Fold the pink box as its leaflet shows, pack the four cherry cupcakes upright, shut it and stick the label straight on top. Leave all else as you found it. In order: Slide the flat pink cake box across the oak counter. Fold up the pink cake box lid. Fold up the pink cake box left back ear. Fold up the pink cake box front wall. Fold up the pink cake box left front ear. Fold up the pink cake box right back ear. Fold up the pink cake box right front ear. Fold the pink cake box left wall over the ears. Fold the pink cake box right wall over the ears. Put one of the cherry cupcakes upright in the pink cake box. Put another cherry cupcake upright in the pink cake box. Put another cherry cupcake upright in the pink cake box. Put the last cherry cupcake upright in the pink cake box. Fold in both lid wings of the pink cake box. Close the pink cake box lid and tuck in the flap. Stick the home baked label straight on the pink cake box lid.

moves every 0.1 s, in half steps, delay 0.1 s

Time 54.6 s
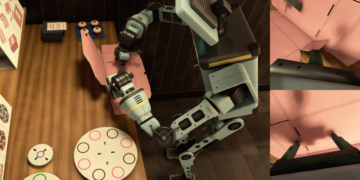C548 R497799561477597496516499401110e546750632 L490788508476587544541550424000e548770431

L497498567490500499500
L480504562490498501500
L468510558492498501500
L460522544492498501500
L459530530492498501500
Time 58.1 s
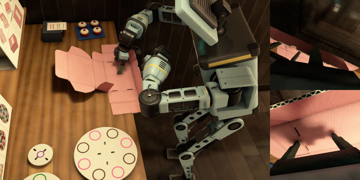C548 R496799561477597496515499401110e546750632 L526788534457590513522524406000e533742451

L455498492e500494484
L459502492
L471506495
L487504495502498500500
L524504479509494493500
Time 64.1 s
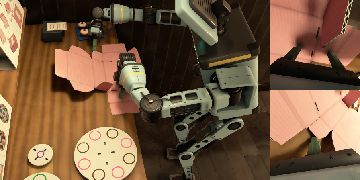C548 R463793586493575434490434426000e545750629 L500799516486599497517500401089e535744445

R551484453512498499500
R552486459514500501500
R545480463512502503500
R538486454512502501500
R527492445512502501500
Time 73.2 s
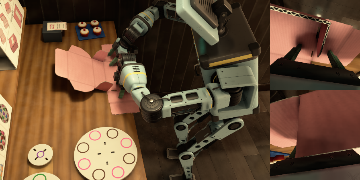C548 R485798572444583490517499401075e557751643 L500799516490599498517499401081e534744446

R492520503 L455458494507500467460
L437462494505500471469
L437474492505500473500
L449484495504500478500
L457492496502498482500
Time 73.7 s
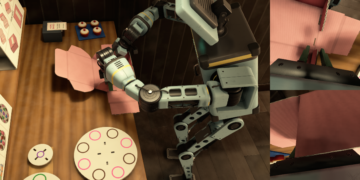C548 R484798572445583490517500401075e556751643 L487790514516599503517500401035e532739459

L461494496502498484500
L474496497503500490500
L488500499502500496500
hold
L496502498498500500465
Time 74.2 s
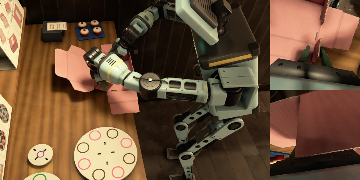C548 R484798572445583490517500401075e556751643 L482789514525597504517500401035e533736469

hold
L496504500500500500500
hold
hold
hold
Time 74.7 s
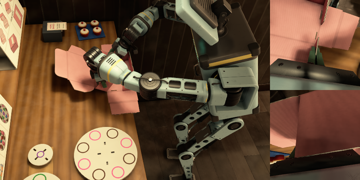C548 R484798572445583490517499401075e556751643 L482789514524597504517500401002e533736469

L498502500
L500502500497498510500
L506502501496498522500e493502434
L508502501495500529500
L510502501495500533500
L512504501493500535500
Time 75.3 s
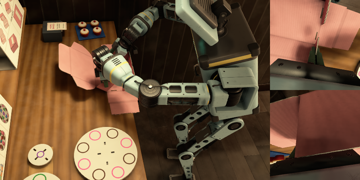C548 R484798572445583490517499401075e556751643 L484788514504600501517500401002e532736455

L512504501494498537500
L512506501494498537500
L510506501494498537500
L510508501494498537500
L510508501494498537500
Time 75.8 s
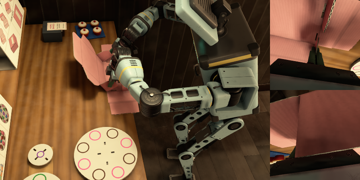C548 R484798572445583490517499401075e556751643 L488789515468595495517500401002e533736446

L510510501494498537500
L508510499494500537500e502500496
L508512499494500537500e500502502
L506512499494498537500e499508508
L506512501493498533500e499512512
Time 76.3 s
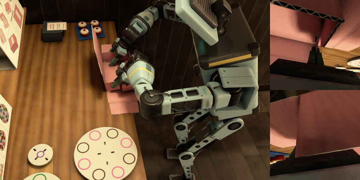C548 R484798572445583490517499401075e556751643 L492791516436577490516500401002e533737445

L502508500498498518500
hold
hold
R496514502500502504460
R496508502500502504460
R496506502500500504460 L496502498500498498500
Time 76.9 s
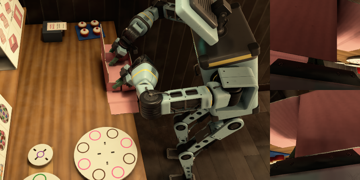C548 R484798572445583490516500401065e556751643 L493792516430571489517500401002e534738446

R496508502500500504460
R498508502500500502460
R498510502500500502471
hold
L498504498
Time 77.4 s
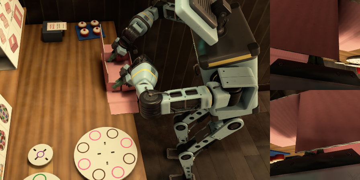C548 R484797571444582489518499402003e556751643 L492792516431571489517500401002e533738446

hold
R499512508 L498504498500498500500
R499522508
R497530508 L498504498500498500518
R497532508
hold
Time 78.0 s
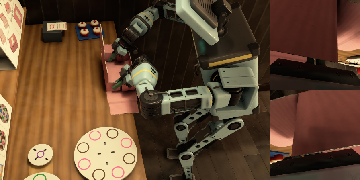C548 R484797571443582489518499402002e556751643 L493792515431571488517500401020e534738446

hold
L496498502502500498530
L502480502507504487500
L510460501512508477500
L526442499515510472500
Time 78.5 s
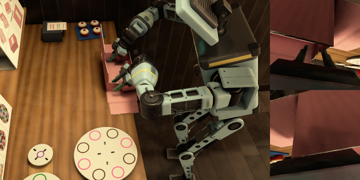C548 R484797571443582489518499402002e556751643 L494787515437577493515504401050e534736442

L540440496517510470500e509468451
L551462469522508476500e520484424
Re500504500 L556488440526506479460e539508392
L559506424530504481460e560522375
L554512420530504483460e577524372
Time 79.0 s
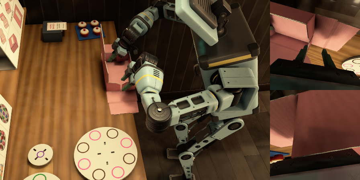C548 R484797571443582489518499402002e556750643 L508779504455588516510523403034e542735419

L550522419530506483466e592524376
L546526419530506481500
L542530417530506481500
L536538420528506483500
L529554427528504483500
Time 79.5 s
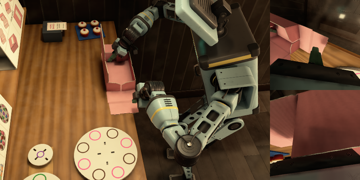C548 R484797571443582489517499402002e556751643 L521786482470585543511548413000e571740389

L520568440528504483500
L507586465525502489500
L498598496520502498500
L493588529514502501500e487534513
L487564552510500501500
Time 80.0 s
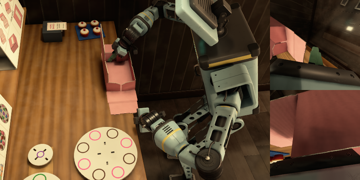C548 R484797571443582489517499402002e556750643 L524808476477576561513564425000e583746384

L484526562508500501500
L488492563506502501500
L488450556500504504500
L487426550490508505500
L479426550479508506500
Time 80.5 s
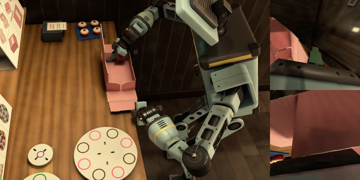C548 R484797571443582489517499401002e556750643 L522802491477574563509566425000e573750391

L469434553469506507500e413472555
L473438547464500506500e412462561
L480436536464496504500e420454562
L486438538466494503500e423452572
L487446546466492505510e422450586
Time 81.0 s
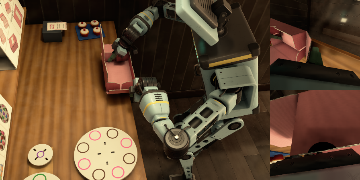C548 R484797571444582489517499402002e556750643 L516785502473588538506541409000e551740407

L484464558469492509500
L480478562469492511525
L474470545473492515500
L467460527480494518532
L460472522490496521500
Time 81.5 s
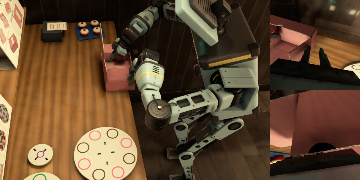C548 R483797571444582488517497401002e556750644 L511775514460591512510517402043e537729430

L458496526498500522525
L463522528504504520500
L466536525508506517500
R499532506502500500500 L477528514e502514498
hold
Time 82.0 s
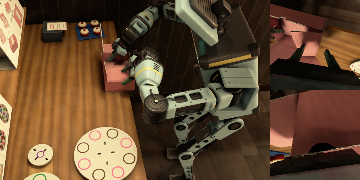C548 R483797571443582490516499401002e556750643 L504778520447583515504520402068e536732434

hold
L496506500500500500500
hold
hold
L496520502500502498500
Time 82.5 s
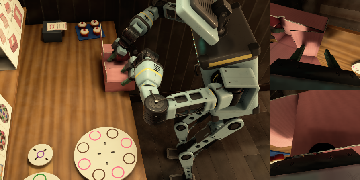C548 R483797571443582490516499401002e556750643 L503778520446583516504521402068e536731434

L497534506500504498486
L491536511498504500500
L483528516496502500483
L481528508488494497500
L481536496477486494490
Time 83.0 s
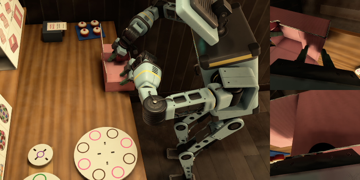C548 R483797571443582490516499401002e556750643 L502785522447584513504518402044e535735438

L481544492473482495500
L483552496476484496496
L487550495484490498500e493512533
L494542497e497510512
L495520494
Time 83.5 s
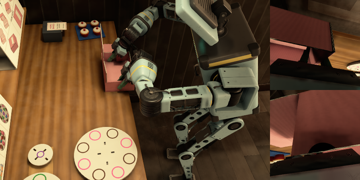C548 R483797571443582490516499401002e556751643 L499795520448585492514500401032e533737448

L497500490500500498482
L497490488
L499492488
hold
L498496496
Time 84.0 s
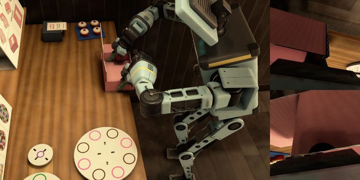C548 R483797572444582489516498401002e556750643 L500794518449586493514501401015e533736445

hold
L498498496498500500492
hold
hold
hold
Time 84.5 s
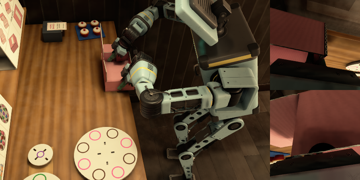C548 R483797572444582489516498401002e556750643 L500794517449586492514499401009e533736445

L496508500
L496526498
L496536498
L496540498
L496544498500498498500
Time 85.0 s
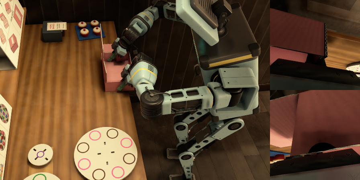C548 R483797572443582490516499401002e556750643 L500796517448585493514500401010e534737445

hold
hold
hold
R494504503500500500500
hold
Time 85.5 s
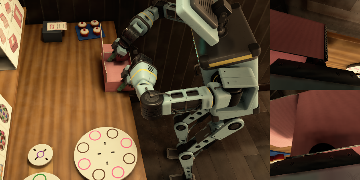C548 R483797572444582490516499401002e556751643 L500796517449586493514500401009e533738445

hold
hold
R496502500500500500500
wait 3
R496504500500500500518 L496526498500500500495
R496502502500500500540 L496516498
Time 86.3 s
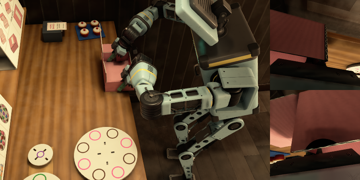C548 R483797572444582490516499401003e556750643 L500796517449586493514500401009e533738445

R500494504500498500540
R507480505498498498527 L496514500
R509464505496498496500
R508448503495498494500
R517430508493498491500
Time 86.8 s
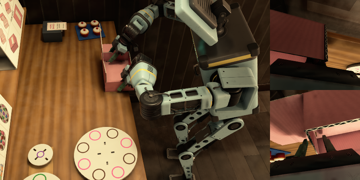C548 R485791573446583488518497402051e557747645 L500796517449586493514500401009e533738445

R528422519489496489500
R535448547484494483500
R536484577479494476460
R534506593475496474460
R530514595475496474460
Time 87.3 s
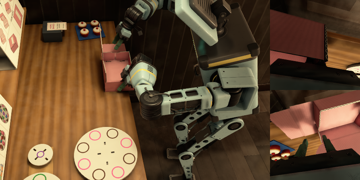C548 R493778585460588474520480404042e571740657 L500796517449586493514500401009e533738445

R523520592477494474465
R519526593477494474500
R515532593475494474500
R513540591475494474500e519498508
R506552580477496474500
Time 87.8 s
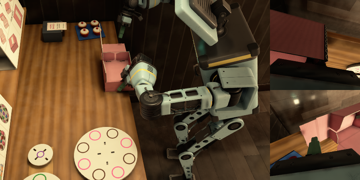C548 R499784610482586452516455412000e582738663 L500796517449586493514500401009e533738445

R501568566477496476500
R500590536480496482500
R499598506483498492500
R501588474487500495500
R505564451490500497500
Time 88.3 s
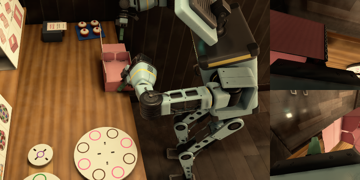C548 R500805621497577436510437423000e577748659 L500796517449586493514500401009e533738445

R506526437492498499500
R506492435494498501500
R506454443498496504500
R503428453507494509500
R493424448517492512500e492464505
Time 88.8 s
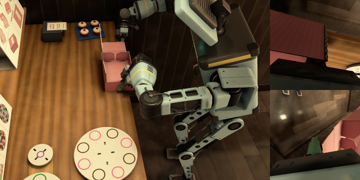C548 R502803605497574432513433427000e578747659 L500796517449586493514500401009e533738445

R484436443527494513500
R483440449530500515500
R490440461530504515500
R496440462530506515500
R502446456530508515510
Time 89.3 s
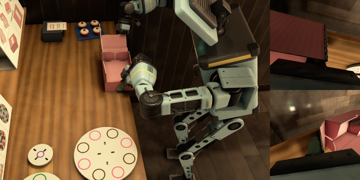C548 R500785593487587453522456413000e573740658 L500796517449586493514501401009e534738445

R503464445528508515500
R500478440524508518528
R485474449518508520500
R470462465514506523532
R463472470504502524500
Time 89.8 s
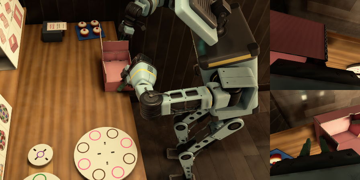C548 R498775580468592476520482404036e563737652 L499796517449586494515502401009e534738444

R464492461494498523525e485502489
R468520463488496517500
R471534467487494513500
R482528480491496507500
hold
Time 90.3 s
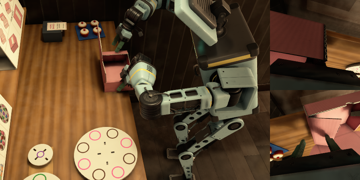C548 R490777571454584470526480405068e561741650 L499796517449586492516500401009e533738445

hold
hold
R498520500500498500500
R498534498500494500486
R495534490502496500500
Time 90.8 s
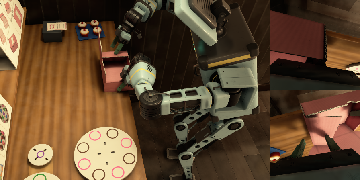C548 R490779570454583468527479406068e561742650 L499796517449586492515500401009e533738445

R490526485504500500477
R487528489512506503500
R484536500522514504491
R482542506526518503500
R486548503526516503496
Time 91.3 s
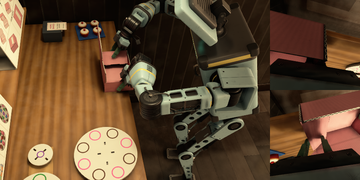C548 R488787569451585480523490403036e555745645 L499796517449586492516500401009e533738445

R489546507518510502500
R495538507
R497518510
R499498510500500500482
R497488512
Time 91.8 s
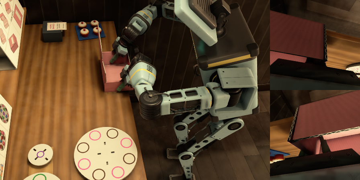C548 R486795570449586491517500402028e554748642 L499796517449586492515500401009e533738445

R495492515
R495496509
hold
hold
R497498506502500502492 L502514498498500500521
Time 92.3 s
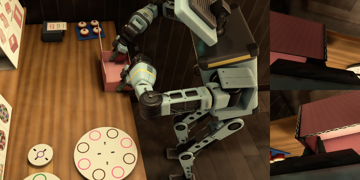C548 R486793571450586490517499402016e555747643 L499796517449586493515501401009e533738445

hold
hold
hold
R498500500 L500508498
R498516502e502498502 L504488502
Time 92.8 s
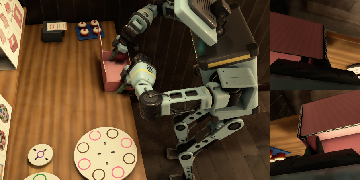C548 R486793572449585492517501401009e555747643 L499797517449586493515501401030e533738445

R498534504 L508460503
R500534504 L515430505
R502540504 L521418504e498454500
R502540504502500496500 L521422504e498452500
L518436502
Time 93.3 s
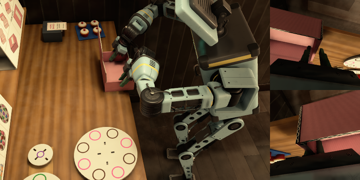C548 R485796572448585491517500401010e555747643 L503781518448585493515501401030e533729445

L510464501
hold
hold
hold
R500516504 L483498492
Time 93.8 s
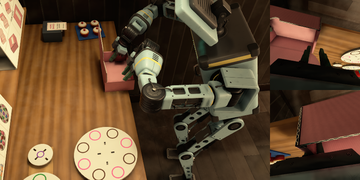C548 R486796572449585491517500401009e555748643 L506774518449585493515500401030e533726445

R496502502 L468494483
R481500494 L462492480
R464500482500498500500 L466494481
R457500472 L466494479
R453500473500498500500 L466494479
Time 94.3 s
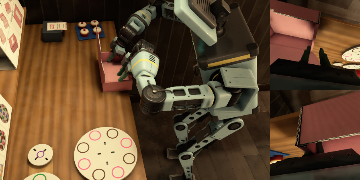C548 R481796570450586490518500402009e551748639 L498773514449585493515500401030e534726440

R451498473502496500500 L466494479
R451498473 L466494481
R453500473500498502500e472494461 L466494481e505492487
R455502474500498502500 L466496479e505490487
R464500480500498500500 L466494479
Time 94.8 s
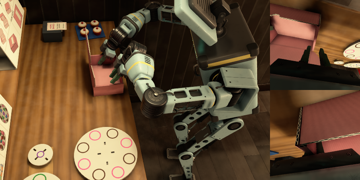C548 R468796562450586489521500402009e543748628 L488771508449585493515500401030e535724437

R474502485500498500500 L470496481
R485500493 L481496488
hold
hold
hold
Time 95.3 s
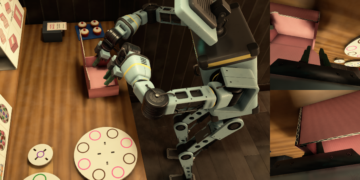C548 R463796559450586489522500402009e541748625 L483770505449585493515500401030e535724435

hold
hold
R504502500 L504500500
hold
hold
hold
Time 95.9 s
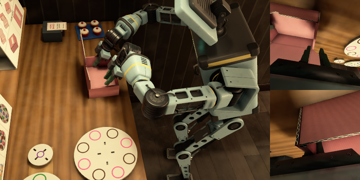C548 R463796559450586489522500402009e541748625 L483770505449585493515500401030e535724435

B503501501
B515503503
R498502498 L498502498 B531506507
B543508510
B546508511
B541507509
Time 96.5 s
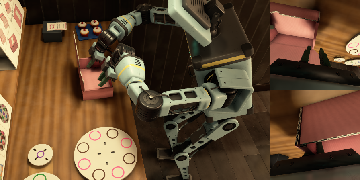C548 R449796552450586488524500403009e522748619 L470770498449585491517500401030e521724429

B527505506
hold
hold
hold
hold
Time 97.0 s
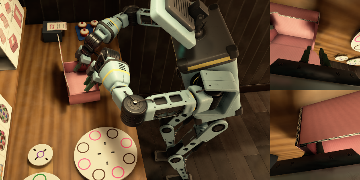C548 R439796548450586487525500403009e515748617 L461770494449585491519500402030e516724427

hold
hold
hold
hold
hold
